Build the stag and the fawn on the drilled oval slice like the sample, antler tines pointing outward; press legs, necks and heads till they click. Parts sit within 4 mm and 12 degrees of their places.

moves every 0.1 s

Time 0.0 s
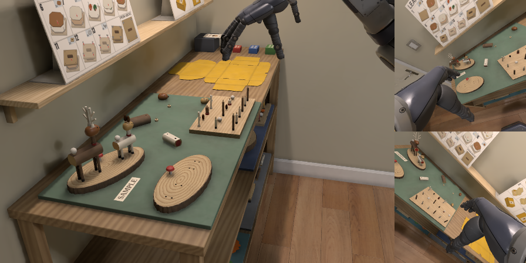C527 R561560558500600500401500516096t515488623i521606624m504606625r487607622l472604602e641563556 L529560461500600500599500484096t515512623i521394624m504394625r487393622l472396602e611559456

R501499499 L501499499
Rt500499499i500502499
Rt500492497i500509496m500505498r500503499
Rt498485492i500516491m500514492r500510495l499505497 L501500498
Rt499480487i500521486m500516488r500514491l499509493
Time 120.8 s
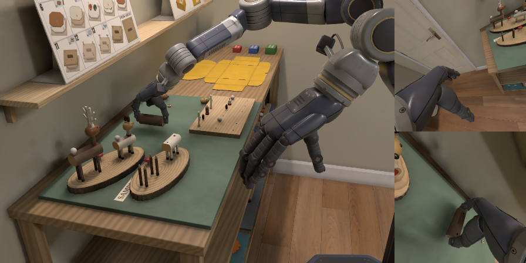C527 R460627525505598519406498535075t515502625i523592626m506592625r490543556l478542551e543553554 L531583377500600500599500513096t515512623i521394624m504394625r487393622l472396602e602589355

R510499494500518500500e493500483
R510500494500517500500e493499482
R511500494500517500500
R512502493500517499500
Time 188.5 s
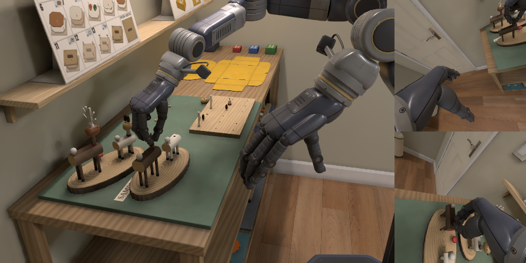C527 R468607454494600495422492438002t516537624i523555625m507553625r490542558l478541553e537543536 L531583377500600500599500513096t515512623i521394624m504394625r487393622l472396602e602589355

hold
R502502502
hold
hold
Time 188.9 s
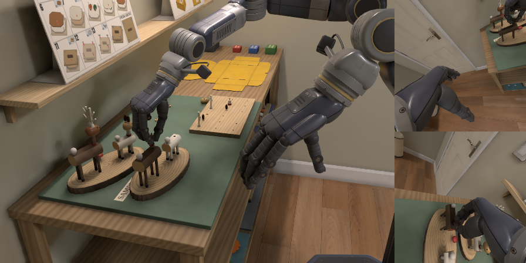C527 R469607454494600495422492438002t516537624i523555625m507553625r490542558l478541553e537543536 L531583377500600500599500513096t515512623i521394624m504394625r487393622l472396602e602589355

R502501501
hold
hold
hold
hold
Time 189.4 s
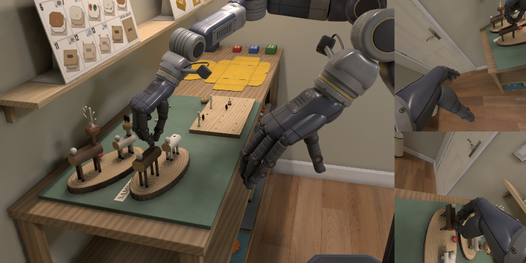C527 R469607454494600495422492438003t516537624i523555625m507553625r490542558l478541553e537543536 L531583377500600500599500513096t515512623i521394624m504394625r487393622l472396602e602589355

R502502501t500506498r500500499
hold
hold
R502500502
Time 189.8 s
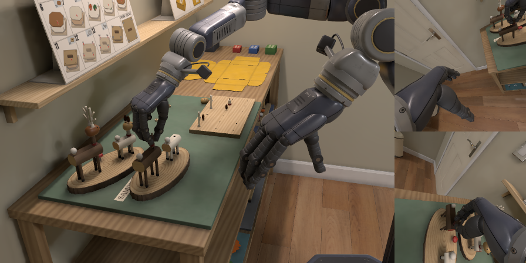C527 R469607454494600495422492438003t515537624i523555625m507553625r490542557l478541553e537543536 L531583377500600500599500513096t515512623i521394624m504394625r487393622l472396602e602589355

R502498502
R501496501
R501495501
hold
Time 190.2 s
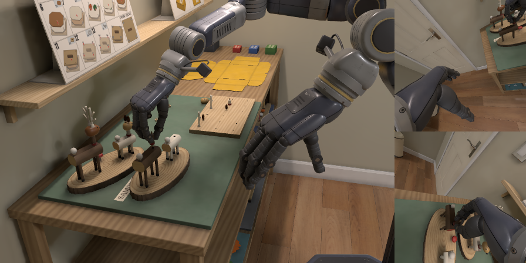C527 R469606454494600495422492438003t515537624i523555625m507554625r490542557l478541553e537542536 L531583377500600500599500513096t515512623i521394624m504394625r487393622l472396602e602589355

R502498501
hold
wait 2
R501500500i500496499m499497499
R500501500
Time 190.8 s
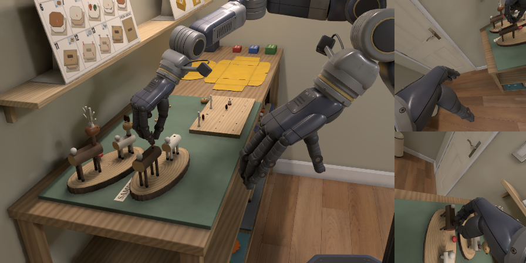C527 R469606454494600495422492438003t515537624i524555625m506553625r490542557l478541553e537542536 L531583377500600500599500513096t515512623i521394624m504394625r487393622l472396602e602589355

R500502501
R501502501
R502502501
R502502501
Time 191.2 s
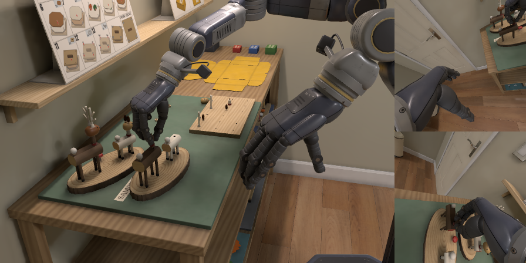C527 R469607454494600495422492438001t515537624i524555625m506552625r490542557l478541553e537543536 L531583377500600500599500513096t515512623i521394624m504394625r487393622l472396602e602589355

Rt502506499i498495499m500499500
R501502501
hold
Ri498494497
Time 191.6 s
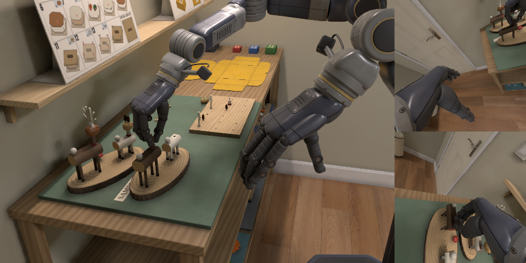C527 R469608454494600495422492438001t515538624i524556626m506551625r490542557l478541553e537543536 L531583377500600500599500513096t515512623i521394624m504394625r487393622l472396602e602589355

hold
hold
hold
R501500501t501506498i499494498m500501500
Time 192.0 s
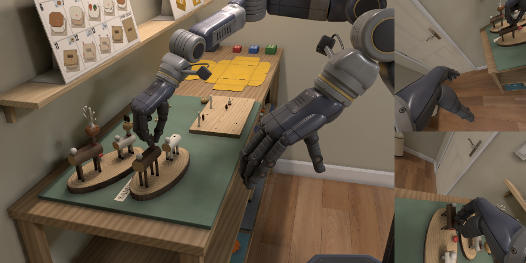C527 R469608454494600495422492438001t515538624i523556626m506551625r490542557l478541553e537543536 L531583377500600500599500513096t515512623i521394624m504394625r487393622l472396602e602589355

R501501501
R501501501
hold
hold
Rt501504499i499495498
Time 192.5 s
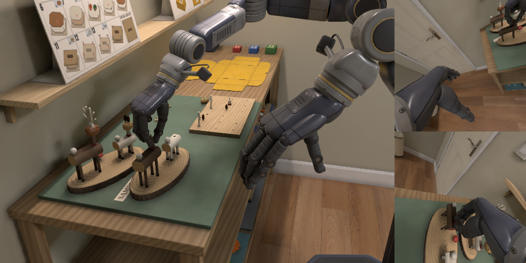C527 R469608454494600495422492438001t515538624i524556626m506552625r490542557l478541553e537544536 L531583377500600500599500513096t515512623i521394624m504394625r487393622l472396602e602589355

Rt500501500i500498500
Rt500499500i500501500m500501500
Rt500498500i500502500m500503500
Rt500497500i499503500m500504500
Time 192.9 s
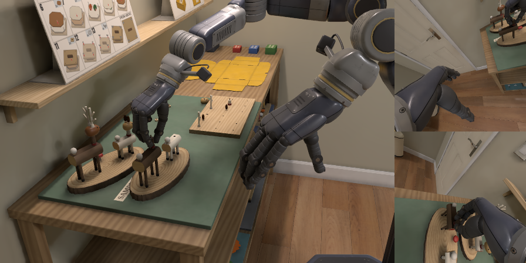C527 R469608454494600495422492438004t515536624i524558626m506553624r490542557l478541553e537544536 L531583377500600500599500513096t515512623i521394624m504394625r487393622l472396602e602589355

Rt500496500i500504500m500505500
Rt500494500i500505499m500509500r500499504l500498502
Rt500496500l500499504
Ri500502500m500505501
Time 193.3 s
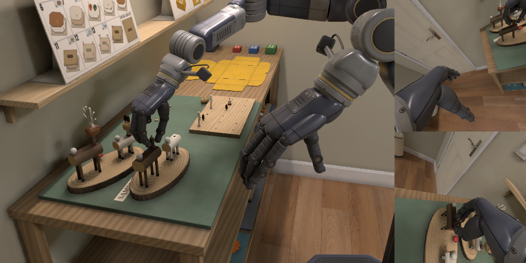C527 R469608454494600495422492438017t515531624i524563625m506562625r490541561l478540555e537544536 L531583377500600500599500513096t515512623i521394624m504394625r487393622l472396602e602589355

Rr500500502l500500503
Rr500500502
Rm501500500r500500502l500500502
R501498501r500500502
R501493501r500500502l501500501
R502486501r500500502e500490499
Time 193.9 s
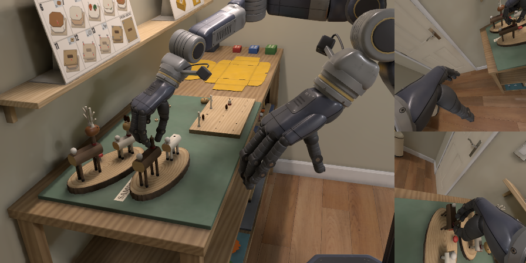C527 R469607454494600495422492438017t515531624i524564626m507563625r490541564l478540558e537543536 L531583377500600500599500513096t515512623i521394624m504394625r487393622l472396602e602589355

R503479503l501499501
R504475508r500499501
R509480518
R514488530
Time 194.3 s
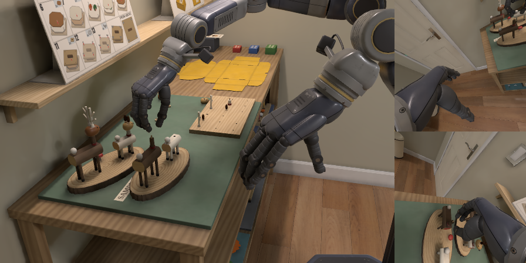C527 R471598457494600495422492438018t515531624i524564626m507563625r490540566l479539559e538537541 L531583377500600500599500513096t515512623i521394624m504394625r487393622l472396602e602589355

R519494540e514491539
R522497546e519490543
R524499548e522493543
R524500547e525497542
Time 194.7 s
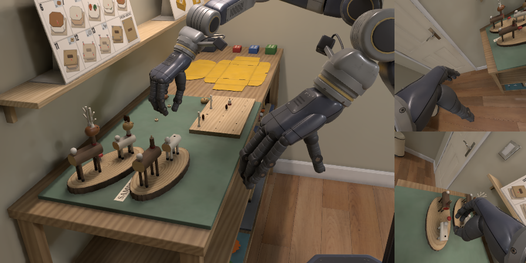C527 R480597476494600495421492439018t515531624i524564626m507563625r490540566l479539559e547533560 L531583377500600500599500513096t515512623i521394624m504394625r487393622l472396602e602589355

R523500547e528498540
R523500548e531500538
R523499548e534501536
R523500548e537502534
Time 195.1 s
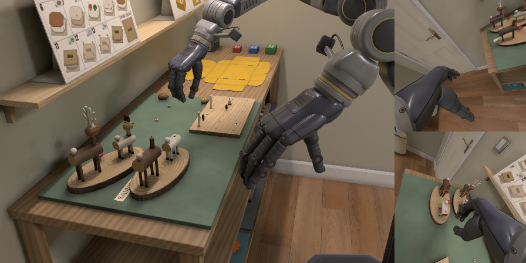C527 R490597497493600495422492439018t515531624i524564626m507563625r490540566l479539559e561532577 L531583377500600500599500513096t515512623i521394624m504394625r487393622l472396602e602589355

R523500548e539504531
R523500547e541507528
R523500547e543509525
R523500547e546511523
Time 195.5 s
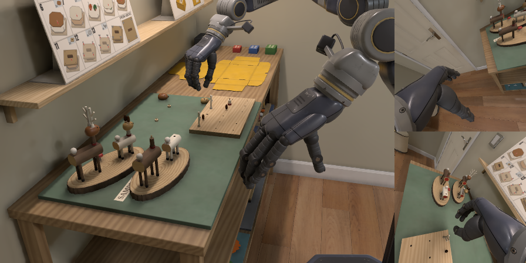C527 R499597516493600495422492439018t515531624i524564626m507563625r490540566l479539559e581535589 L531583377500600500599500513096t515512623i521394624m504394625r487393622l472396602e602589355

R523499548e545513518
R523500547e544515514
R523500547e544513510
R522500546e543513507
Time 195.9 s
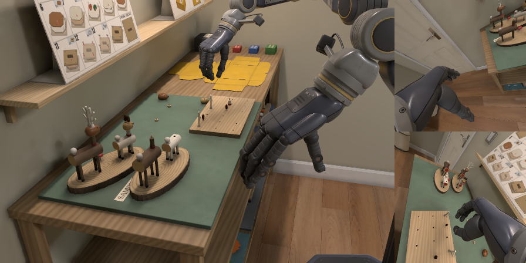C527 R510597537494600495422492439018t515531624i524564626m507563625r490540566l479539559e602541596 L531582377500600500599500513096t515512623i521394624m504394625r487393622l472396602e602589355

R519500540e536513504
R517502534e527511501
R514507528e521510500
R511511523
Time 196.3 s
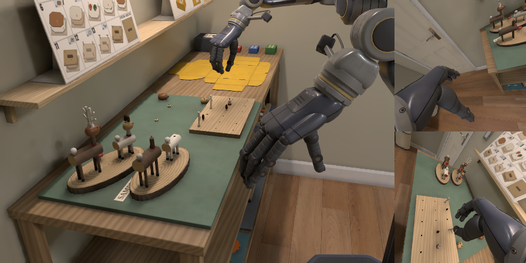C527 R519598555493600495422492438018t515531624i524564626m507563625r490540566l479539559e615546596 L531583377500600500599500513096t515512623i521394624m504394625r487393622l472396602e602589355

R510516519
R509521517
R507527514e508517498
R506531510e506515498
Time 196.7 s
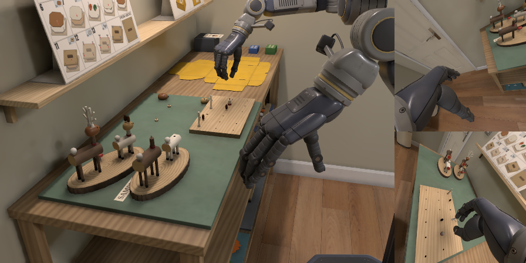C527 R522608562494600495422492438018t515531624i524564626m507563625r490540566l479539559e620553595 L531582377500600500599500513096t515512623i521394624m504394625r487393622l472396602e601589355

R504535507e502519497
R503537504e501520497
R502534501
R501527501
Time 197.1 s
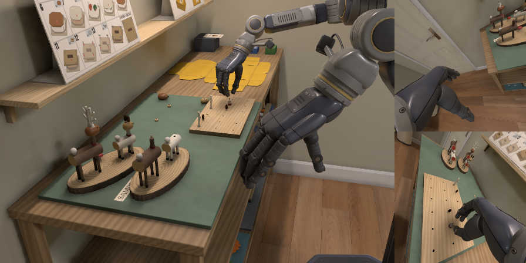C527 R524624565494600495422492438018t515531624i524564626m507563625r490540566l479539559e621562594 L531583377500600500599500513096t515512623i521394624m504394625r487393622l472396602e601589355

R501518500
R501511499
R501505499
hold
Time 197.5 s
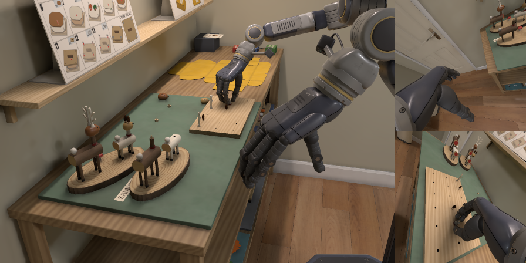C527 R524630565494600495422492438018t515531624i524564626m507563625r490540566l479539559e621566593 L531582377500600500599500513096t515512623i521394624m504394625r487393622l472396602e601589355

hold
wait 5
Rt500504500i500494500m500495500
hold
Rt500504500i500494500m500495500
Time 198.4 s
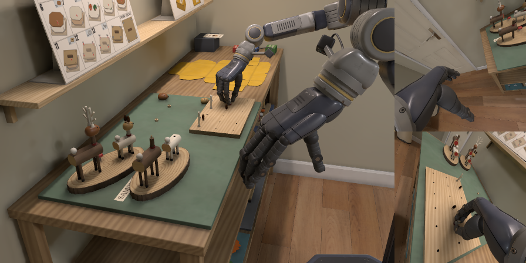C527 R524630565494600495422492438010t515534624i524559626m507559625r490540566l479539559e621566593 L531582377500600500599500513096t515512623i521394624m504394625r487393622l472396602e601589355

Rt500504501i500493500m500495500
Rt500504500i500494500m500495500
Rt500505500i500494499m500495500
Rt500503499i499497499m499499499
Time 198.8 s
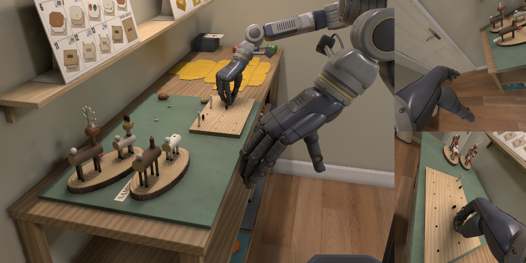C527 R524629565494600495422492438003t515536625i525554626m507555626r490540566l479539559e621566593 L531582377500600500599500513096t515512623i521394624m504394625r487393622l472396602e601589355

Rt501508497i498496498m499498498r500500499l500500499
Rt501509497i498495498m499497498r500500497l500500497
Rl501500497
R500496499t501507498m500497499r500500497
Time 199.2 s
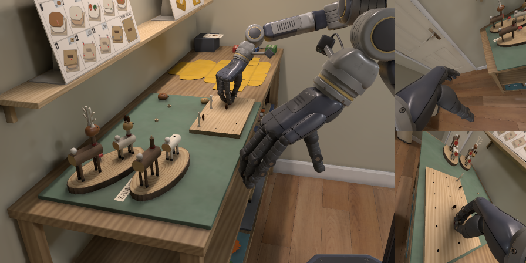C527 R524629565494600495422492438002t514537624i524554626m506554625r490540563l479539557e621566593 L531582377500600500599500513096t515512623i521394624m504394625r487393622l472396602e601589355

R500489499t501506498r500500497l501501498
R501480499e501487503
R500471498m500498499r500501498l500501498e501481504
R499466496i499496499e499480504
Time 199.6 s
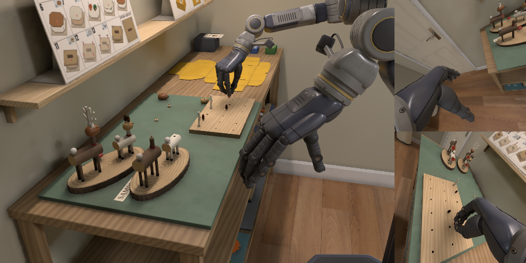C527 R523619564494600495422492439002t514537624i524554626m506554625r490540560l479540555e621561594 L531582377500600500599500513096t515512623i521394624m504394625r487393622l472396602e602589355

R497465492500501500500e497480504
R495468488e495481504
R493473485e490482503
R492479481e486485502
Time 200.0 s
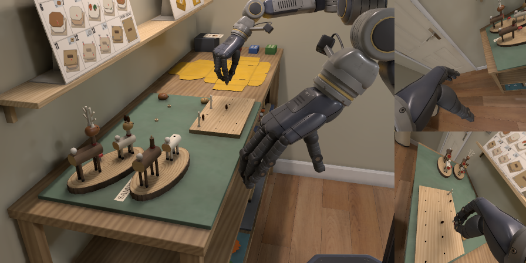C527 R521608559494600496421493439003t514537624i524554626m506555625r490541560l479540554e618552596 L531582377500600500599500513096t515512623i521394624m504394625r487393622l472396602e601589355

R490484477i499495498r499501499e483485502
R488490472500501501500
R485495467
R482498461499501500500t501507498m500497499l500500499
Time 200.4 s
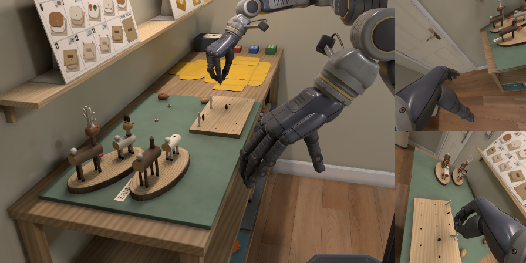C527 R514603545494600495420492440002t514537624i524553626m506554625r490541559l479540554e609546596 L531582377500600500599500513096t515512623i521394624m504394625r487393622l472396602e601589355

R480499456500502500500e456484494
R479499453500502500500e453481491
R478499453e452484487
R478499453500502501500t501508498r500501499e451488482
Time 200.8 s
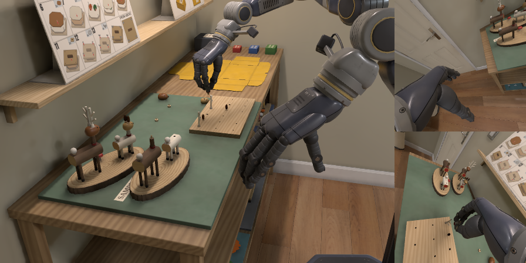C527 R503603525494600496419493442002t514537624i524553626m506554625r490542559l478540553e588539593 L531583377500600500599500513096t515512623i521394624m504394625r487393622l472396602e602589355

R479500453i498495498e452490478
R479499453500502501500t502508498l500501499e454493475
R478499454r500500499e456496472
R478499454499502500500e458497468
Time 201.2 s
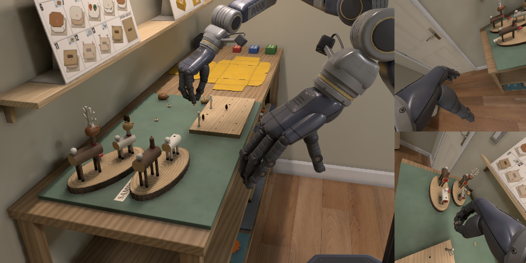C527 R492603504493600496418492444002t514537624i524554626m506554625r490542558l478541552e567536582 L531582377500600500599500513096t515512623i521394624m504394625r487393622l472396602e602589355

R478499453e461500466
R480500455e465504465
R481501458500501501500e470505466
R485506466e475507468
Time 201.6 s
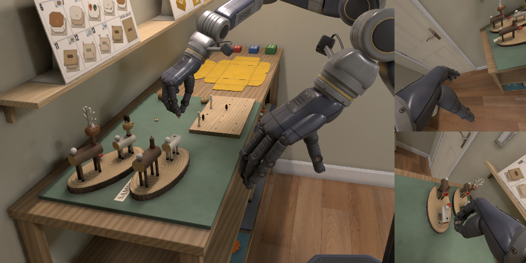C527 R483603484493600496417492445002t514537624i524554626m506554625r490542558l478541552e551536567 L531583377500600500599500513096t515512623i521394624m504394625r487393622l472396602e602589355

R490512477
R495515488
R499513496
R500509501500501500500
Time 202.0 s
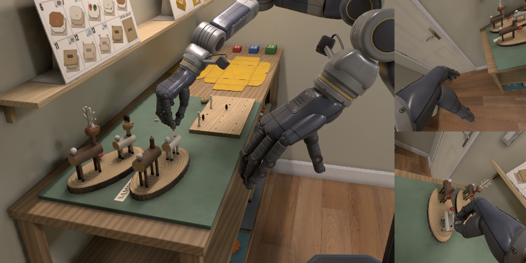C527 R480609479493600496417492445002t514537624i524554626m506554625r490542558l478541552e546541561 L531583377500600500599500513096t515512623i521394624m504394625r487393622l472396602e602589355

hold
hold
hold
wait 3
R501499502
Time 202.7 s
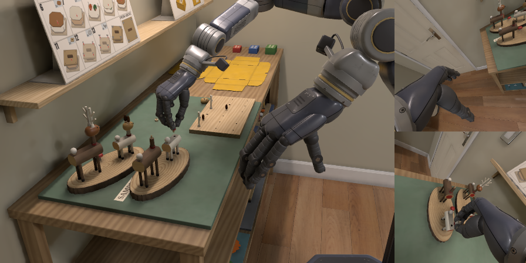C527 R480610479493600496416492446002t514537624i524554626m506554625r490542558l478541552e546541560 L531583377500600500599500513096t515512623i521394624m504394625r487393622l472396602e602589355

hold
hold
hold
R503504500
R504508499
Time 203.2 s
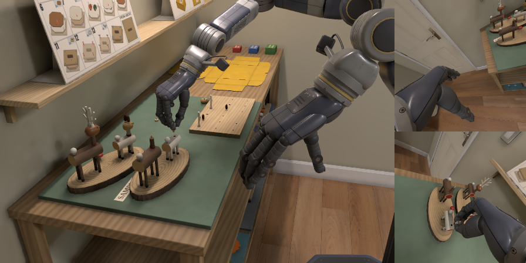C527 R480610480493600496416492446002t514537624i524554626m506554625r490542558l478541552e546542561 L531583377500600500599500513096t515512623i521394624m504394625r487393622l472396602e602589355

R503507499
R500504500
R499503501
R500503501
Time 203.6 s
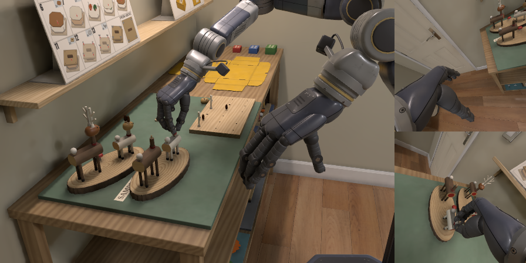C527 R480613479494600496416492446002t514537624i524554626m506554625r490542558l478541552e546543560 L531583377500600500599500513096t515512623i521394624m504394625r487393622l472396602e602589355

R500503501
R501502501
hold
R501500501
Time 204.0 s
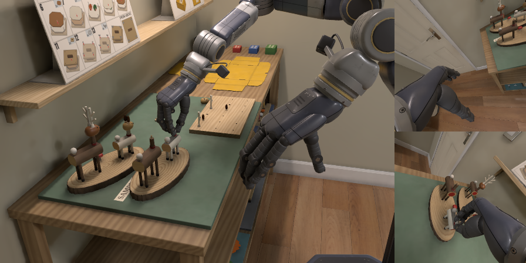C527 R480614479493600496416492446002t514537624i524554626m506554625r490542558l478541552e546544560 L531583377500600500599500513096t515512623i521394624m504394625r487393622l472396602e602589355

Rt501508498
hold
Rt500506499i499496499
Rt500502500i500499500m500499500
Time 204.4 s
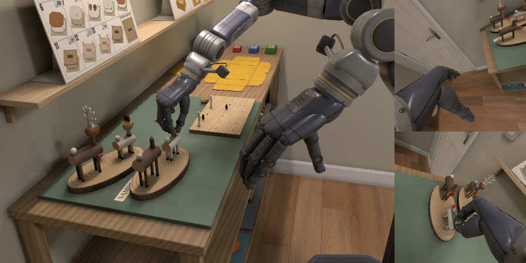C527 R480615479493600496416492446002t514537625i524554626m506554625r490542558l478541552e546544560 L531583377500600500599500513096t515512623i521394624m504394625r487393622l472396602e602589355

Rt500499500i500501500m500501500
Rt500498500i500502500m500502500
Rt501497499i500503499m500504499
Rt501496500i500504500m500505500
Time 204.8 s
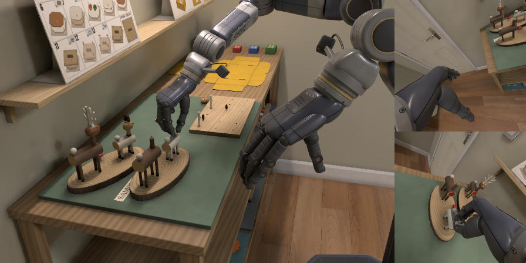C527 R480615479493600496416492446006t514535625i524556626m506556626r490542558l478541552e546544560 L531583377500600500599500513096t515512623i521394624m504394625r487393622l472396602e602589355

Rt501489500i500514500m500512500r500498503l500500502
Ri500514500m500512500r500497504l501498505
Rr500499506
Ri500504499l500500503
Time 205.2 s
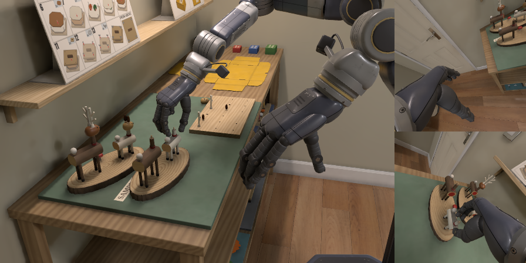C527 R480615479493600496416492446030t515525625i524570626m506569625r490540562l479540556e546544560 L531583377500600500599500513096t515512623i521394624m504394625r487393622l472396602e602589355

Rr500501503l500500502
Rr500500502l500500502
Rr500500502l501499502
hold
R501498500
R501493500e501493501
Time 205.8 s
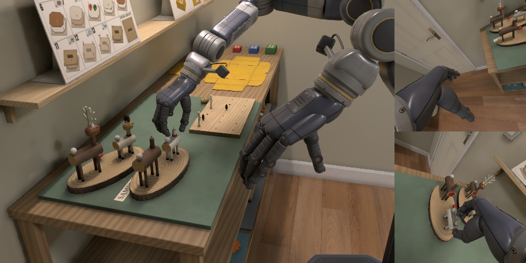C527 R480615479493600496416492446032t515523625i524571625m506570625r490540566l479539559e546544560 L531583377500600500599500513096t515512623i521394624m504394625r487393622l472396602e602589355

R502486502e501490501
R503482508500504500500e505488507
R504481516500509500500e508486511
R506487527500513500500e510487513
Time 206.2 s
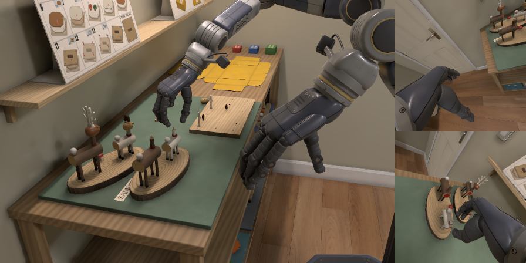C527 R481608483493600496413492452032t515523625i524571625m506570625r490540566l479539560e548539563 L531583377500600500599500513096t515512623i521394624m504394625r487393622l472396602e602589355

R508494535500516500500
R508498537500518500500
R507499535500518500500
R507500533500518499500e511495512
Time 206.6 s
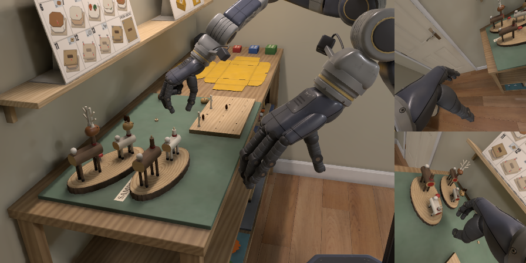C527 R484606496492600498404492472032t515523625i524571625m506570625r490540566l479539560e554536571 L531583377500600500599500513096t515512623i521394624m504394625r487393622l472396602e602589355

R508500532500518499500e510494510
R508499531501518500500e509497509
R507499531501518500500e508498508
R506500530500518499500e508498508
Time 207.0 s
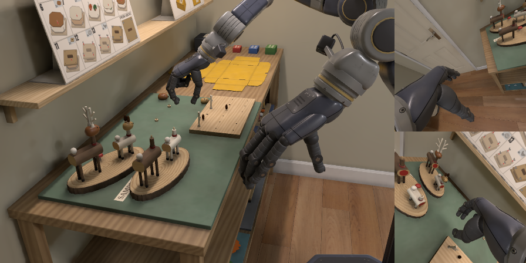C527 R487606512493600501400493504032t515523625i524571625m506570625r490540566l479539560e559534575 L531583377500600500599500513096t515512623i521394624m504394625r487393622l472396602e602589355

R506500529500518499500e507499507
R506500530500519499500e505499504
R507499529500518500500e507498506
R507499528500518500500e505499504
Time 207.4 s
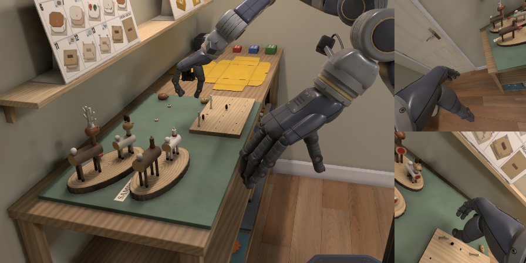C527 R490606523494600501404494528032t515523625i524571625m506570625r490540566l479539560e563534578 L531583377500600500599500513096t515512623i521394624m504394625r487393622l472396602e602589355

R506500528500518499500e504499503
R506500529500518499500e504499503
R507499529500518500500e505500504
R507499529500518500500e504500503
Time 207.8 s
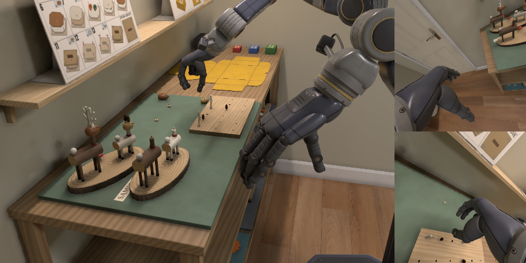C527 R493606536495600503416494554032t515523625i524571625m506570625r490540566l479539560e565533580 L531582377500600500599500513096t515512623i521394624m504394625r487393622l472396602e602589355

R506500529500518499500e503500502
R506500529500518499500
R507500530500519500500
R507500530500519500500
